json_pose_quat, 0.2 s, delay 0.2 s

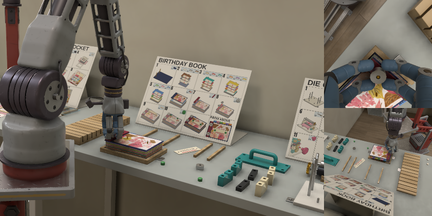R 511 320 47, 0 0 -100, -9 100 0, 11, tips 19 -13 131, 18 13 131, -18 13 131, -18 -13 131. Base. Camera 376 -1099 557, 20 94 -27, 98 -19 6
{"arm": {"position": [0.511, 0.320, 0.047], "rotation": [0.002, -0.044, 0.999, 0.002], "gripper": 0.011, "thumb": [0.019, -0.013, 0.131], "index": [0.018, 0.013, 0.131], "middle": [-0.018, 0.013, 0.131], "ring": [-0.018, -0.013, 0.131]}, "base": [0.000, 0.000, 0.000]}

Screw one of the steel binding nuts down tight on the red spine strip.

{"arm": {"position": [0.510, 0.320, 0.047], "rotation": [0.001, -0.510, 0.860, 0.002], "index": [0.018, 0.013, 0.130], "ring": [-0.018, -0.014, 0.131]}}
